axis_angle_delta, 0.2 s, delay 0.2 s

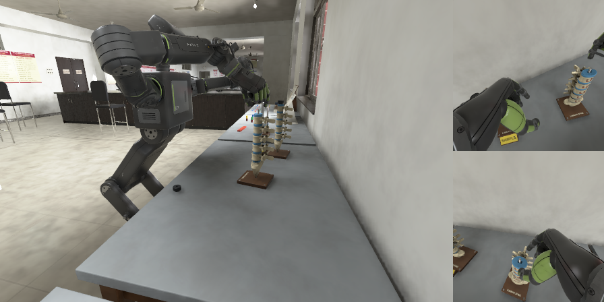R 476 -156 313, 10 47 -88, 98 -20 0, 28, tips 15 17 124, 15 76 126, 7 43 74, -10 40 66, -21 39 59. L 456 73 291, -3 -41 -91, -100 8 0, 32, tips 15 -14 124, 15 -79 125, 7 -44 74, -10 -40 66, -22 -40 59. Base. Camera 565 -941 391, -24 92 -31, 97 25 -1

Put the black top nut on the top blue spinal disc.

right position: -0.2 -0.9 1.5; rotation: -0.35 0.86 0.37 0.1; gripper: 2.8; thumb: 0.0 0.0 0.0; index: 0.0 0.0 0.0; middle: 0.0 0.0 0.0; ring: 0.0 0.0 0.0; little: 0.0 0.0 0.0
left position: 0.0 0.0 0.0; gripper: 3.3; thumb: 0.0 0.0 0.1; index: 0.0 0.0 0.0; middle: 0.0 0.0 0.0; ring: 0.0 0.0 0.0; little: 0.0 0.0 0.0
base: 0.0 0.0 0.0
